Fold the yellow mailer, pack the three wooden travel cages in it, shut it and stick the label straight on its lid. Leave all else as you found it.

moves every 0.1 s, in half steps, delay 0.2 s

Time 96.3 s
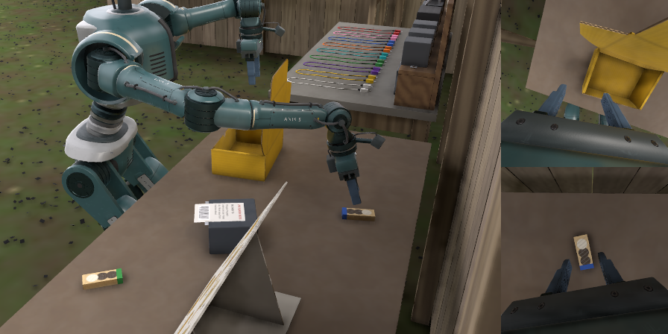C528 R565676533531595497491500400050e474616525 L502639643508600499482500402066e493597718

R513556500500502500494
R510546500
R507528500500500500483
R504514499
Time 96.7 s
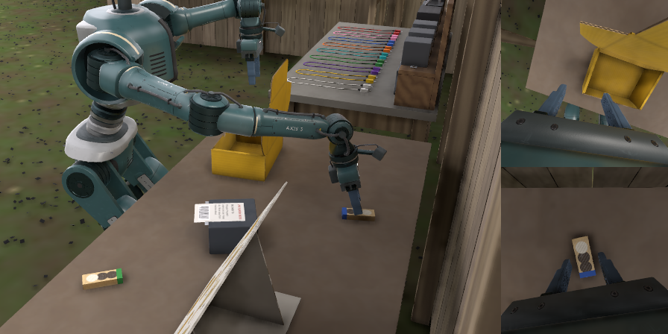C528 R567686533530595497489500401044e477621531 L502639643508600499482500402066e493597718

R503508500
R503506500
R503508500
hold
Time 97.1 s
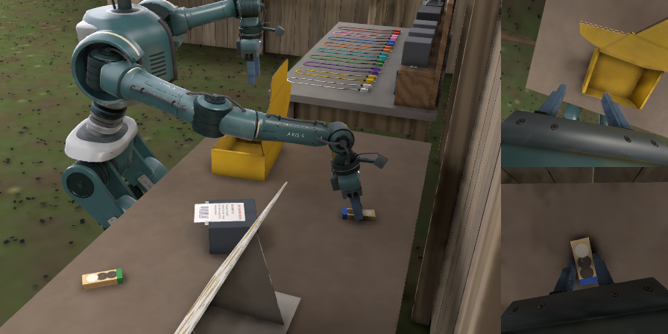C528 R568689533531595497489500401032e477622533 L502639643508600499482500402066e493597718

R500500500
R500486500
R496464501
R475436503503502500500
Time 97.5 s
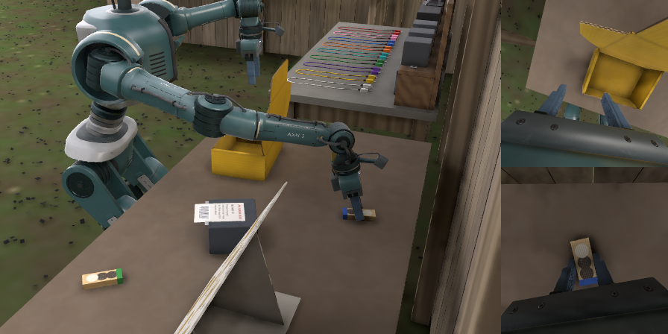C528 R568689533531595497489500401032e478622533 L502639643508600499482500402066e493597718

R452422509506504501500e456454423
R428426511508506501500
R412438516508506504500
R403448517509506506500
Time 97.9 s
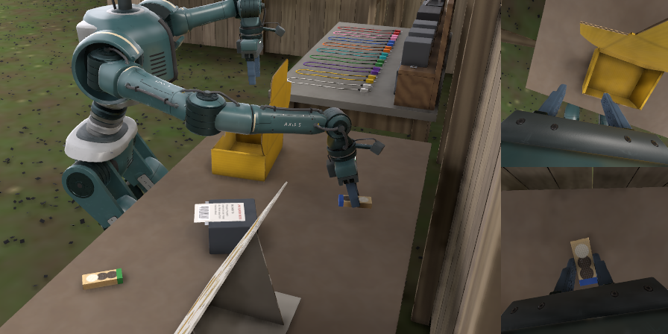C528 R562675534531595498488502401032e469614519 L502639643508600499482500402066e493597718

R400456520509506506500
R398462521510508507500
R396466520509508508500e437484455
R394468522507508510500e437480459
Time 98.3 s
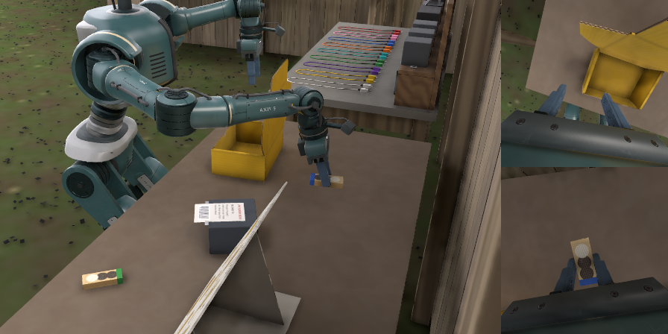C528 R541665538528596503483508402032e455611506 L502639643508600499482500402066e493597718

R393472524506508511500
R393478527504510515500
R393480530502510516500
R395486536499510518500
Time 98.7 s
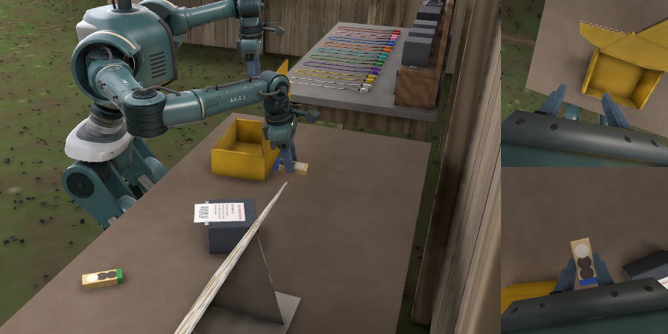C528 R519658543522597505476511404032e443608499 L502639643508600499482500402066e493597718

R399490548497510520500
R412496563494508519500e515488506 Le500500500
R428502578491506514500
R453504595490502507500
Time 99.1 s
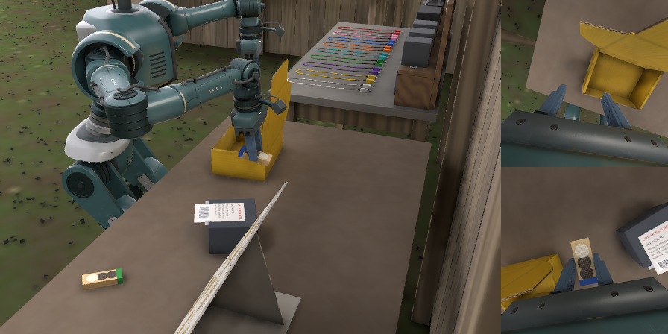C528 R498655551510599503468506406032e439606497 L502639643508600499482500402066e493597718

R476506602492498499500
R496508605494496492500
R507512607495494486500
R519520606497492482500e586498576
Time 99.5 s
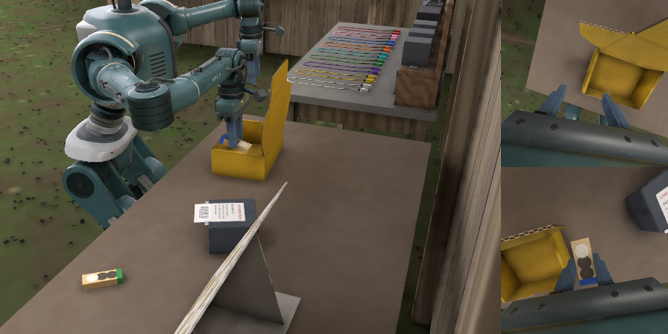C528 R490656568507600496467499406032e451605503 L502639643508600499482500402066e493597718

R526530598498492481500
R527540570499494486500
R521546542500496490500
R515532516
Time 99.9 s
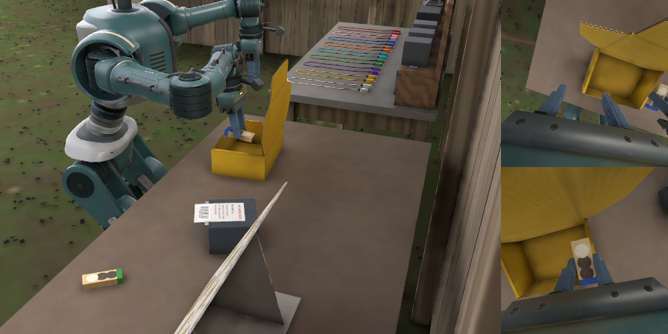C528 R493661592520598493472499404032e472606522 L502639643508600499482500402066e493597718

hold
hold
hold
R499524498
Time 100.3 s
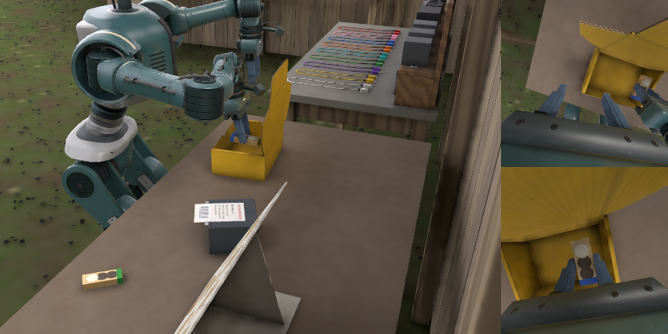C528 R496667595523597494473500404032e474609524 L502639643508600499482500402066e493597718

R499554498
R498582497500498500500
R498592497e497542502
R498574497
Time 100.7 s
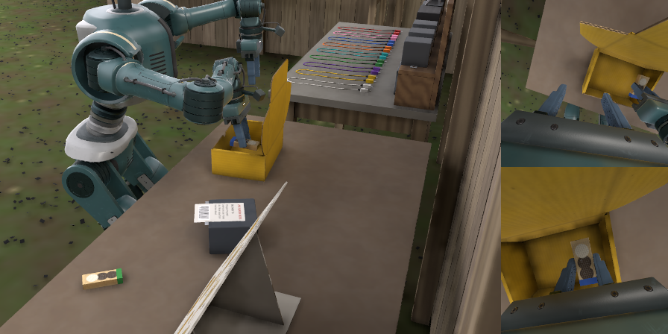C528 R496674595523597494473500404032e473614524 L502639643508600499482500402066e493597718

R500544497
R499522498
R500512500500500500511
R500504500
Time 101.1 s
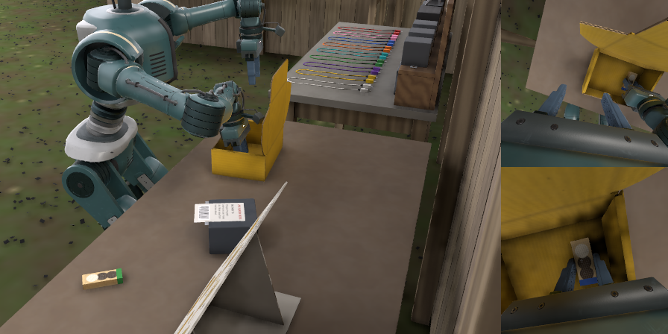C528 R495688595523597494474500403032e473620525 L502639643508600499482500402066e493597718

R500500500
R500494500
R500488500
R500474500
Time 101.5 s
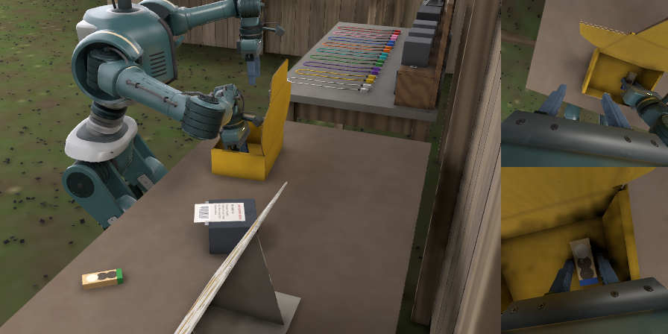C528 R495688595523597494474500403043e473620525 L502639643508600499482500402066e493597718

R500456500
R500430500
R499410496499500498500
R499404478499496496500e485442474
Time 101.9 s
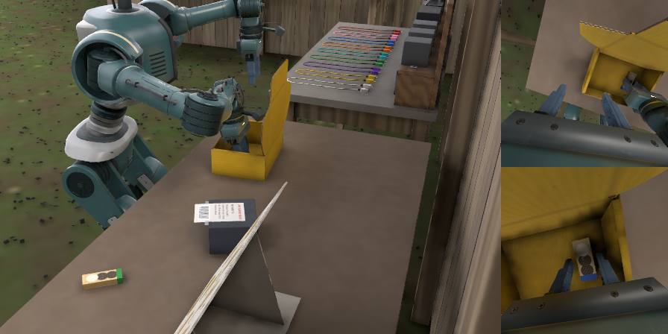C528 R495681595523597494474500404043e473615524 L502639643508600499482500402066e493597718

R497410455500490493500
R495426429499486488500
R496442414498484487500
R495458419498484487500
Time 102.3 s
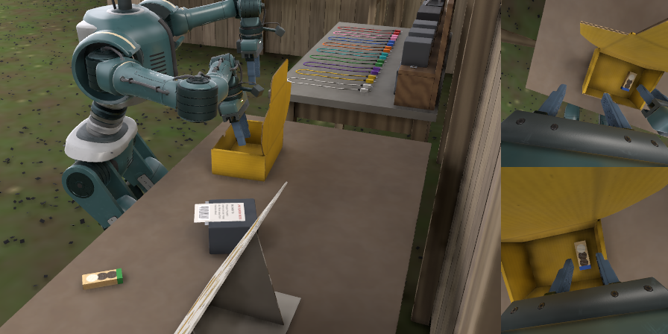C528 R495662588528596495479501402043e465605514 L502639643508600499482500402066e493597718

R496468438497488490500
R499482466498494494500
hold
hold
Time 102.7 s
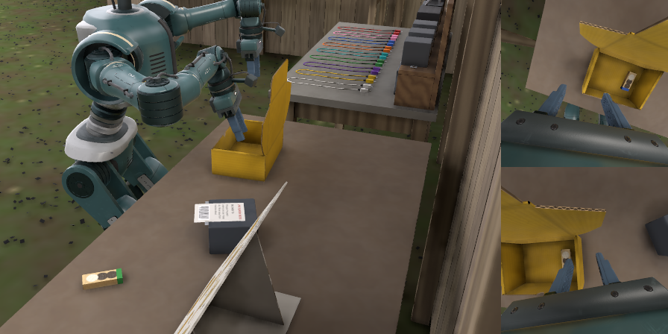C528 R494653573537593497488501401043e450603503 L502639643508600499482500402066e493597718

hold
R500500500
hold
hold
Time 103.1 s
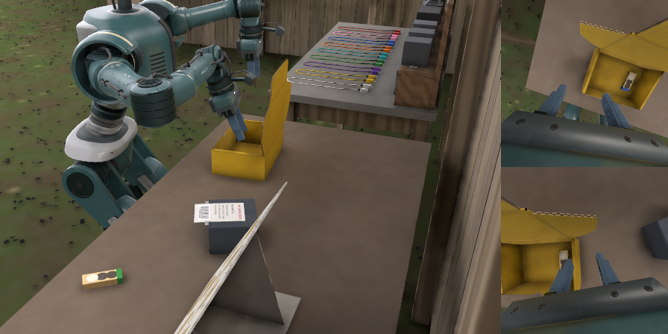C528 R494653572537593497489501401043e450603503 L502639643508600499482500402066e493597718

B498498501
B497496502
R499500498 B496494502
B495492503
B494489504
B493487505
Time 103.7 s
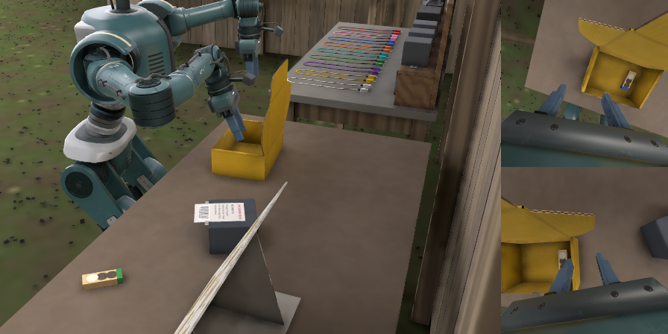C528 R493653571537593497489501401043e449603501 L500639642508600499482500402066e491597716

B492485506
B490483507
B489481507
B488479508
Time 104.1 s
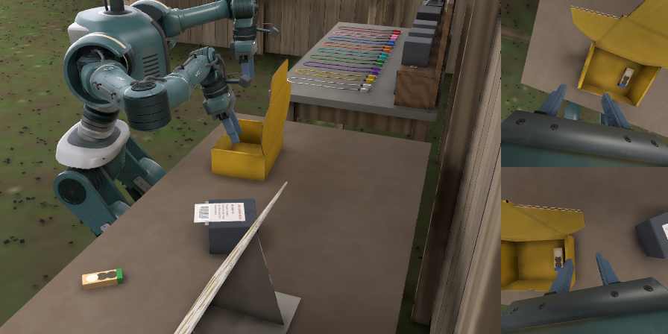C528 R490653568537593498490501400043e448603497 L497639639508600499483500401066e487597713

B487477509
B486476510
B485474510
B484472511
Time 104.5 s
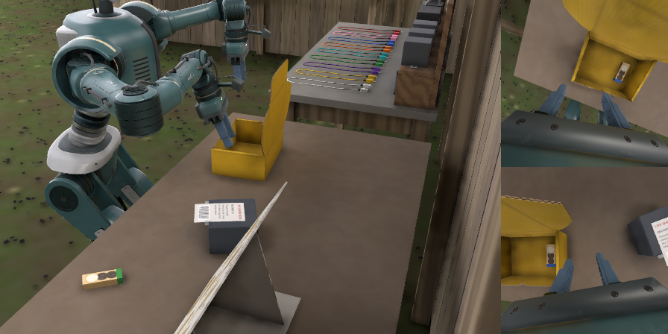C528 R485653561537593499493501400043e444603488 L489639632508600499486500401066e476597705

B483470511
B482469512
B481467513
B481466513
